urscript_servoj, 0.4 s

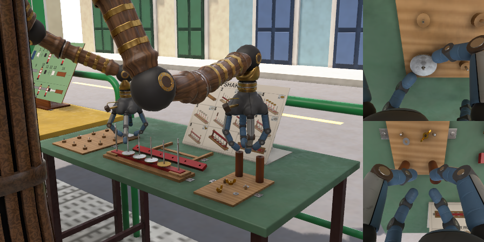R joints 90 24 -89 101 25 -101 -41, 537 -422 113, 0 0 -100, 71 70 0, 39, tips 0 -30 179, 29 0 179, 0 29 179, -29 0 179. L joints 52 52 -111 79 53 -66 -3, 620 262 6, 0 0 -100, -70 71 0, 47, tips 0 33 164, 146 0 157, 0 -33 163, -145 0 158. Torso joints 615. Base. Camera -557 -1135 520, 72 65 -24, 67 -74 -2
servoj([1.5786, 0.4241, -1.5488, 1.7657, 0.4312, -1.7547, -0.7233]) # right
rq_move(204) # right
set_thumb([0.000, -0.030, 0.179]) # right
set_index([0.029, 0.000, 0.179]) # right
set_middle([0.000, 0.029, 0.179]) # right
set_ring([-0.029, 0.000, 0.179]) # right
servoj([0.9073, 0.9053, -1.9409, 1.3808, 0.9240, -1.1603, -0.0502]) # left
rq_move(194) # left
set_thumb([0.000, 0.033, 0.164]) # left
set_index([0.146, 0.000, 0.157]) # left
set_middle([0.000, -0.033, 0.163]) # left
set_ring([-0.145, 0.000, 0.158]) # left
set_torso([0.615])
set_base([0.000, 0.000, 0.0000])

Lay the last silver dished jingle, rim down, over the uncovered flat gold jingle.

rq_move(203) # right
set_index([0.030, 0.000, 0.179]) # right
set_middle([0.000, 0.030, 0.179]) # right
set_ring([-0.030, 0.000, 0.179]) # right
servoj([0.9084, 0.9054, -1.9412, 1.3821, 0.9237, -1.1600, -0.0500]) # left
rq_move(204) # left
set_thumb([0.000, 0.030, 0.163]) # left
set_index([0.146, 0.000, 0.158]) # left
set_middle([0.000, -0.028, 0.162]) # left
set_ring([-0.146, 0.000, 0.158]) # left
set_base([0.000, 0.000, -0.0003])
